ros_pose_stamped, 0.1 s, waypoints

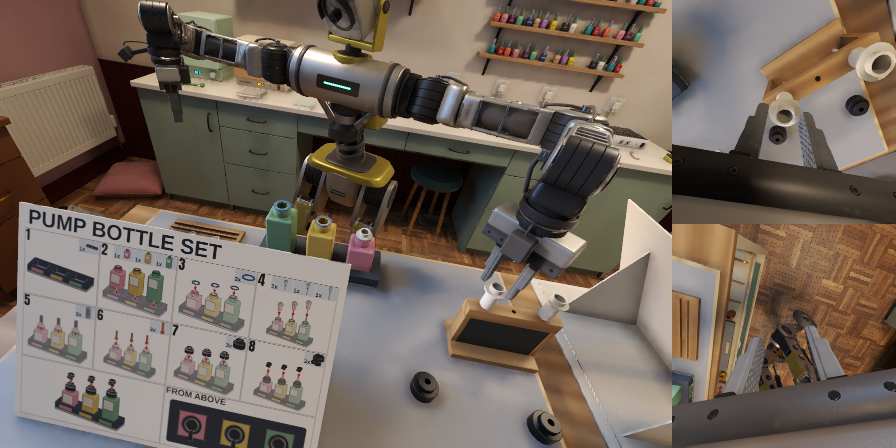R 299 -360 223, 0 0 -100, -65 -76 0, 45. L 407 468 187, 0 0 -100, 44 90 0, 34. Base. Camera 837 343 533, -73 -30 -62, -45 88 11
right_pose: {position: {x: 0.2995, y: -0.3602, z: 0.2234}, orientation: {x: -0.937, y: 0.349, z: 0.000, w: 0.000}}
right_gripper: {position: 0.0449}
left_pose: {position: {x: 0.4069, y: 0.4680, z: 0.1866}, orientation: {x: 0.225, y: 0.974, z: 0.002, w: 0.000}}
left_gripper: {position: 0.0338}
base: {forward: 0.0000, left: 0.0000, turn_left: 0.000}

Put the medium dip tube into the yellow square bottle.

right_pose: {position: {x: 0.2993, y: -0.3605, z: 0.2236}, orientation: {x: -0.935, y: 0.355, z: 0.000, w: -0.001}}
left_pose: {position: {x: 0.4069, y: 0.4680, z: 0.1806}, orientation: {x: 0.227, y: 0.974, z: 0.000, w: -0.001}}
